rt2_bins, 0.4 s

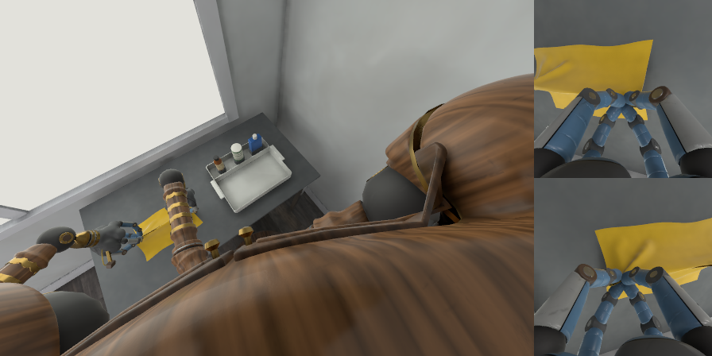R 434 282 77, -7 25 -97, 55 82 17, 8, tips 0 -15 177, 10 -1 174, 1 12 176, -11 1 176. L 384 508 77, 3 -26 -97, -84 52 -17, 8, tips 0 15 177, 9 2 173, 2 -13 175, -10 -2 174. Base. Camera 89 -14 942, 38 -15 -91, -36 -93 0

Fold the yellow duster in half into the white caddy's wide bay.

0 128 128 141 128 128 128 255 128 129 128 127 128 128 128 128 128 128 128 128 129 128 141 128 128 128 255 128 128 128 128 128 128 128 128 128 128 128 128 128 128 128
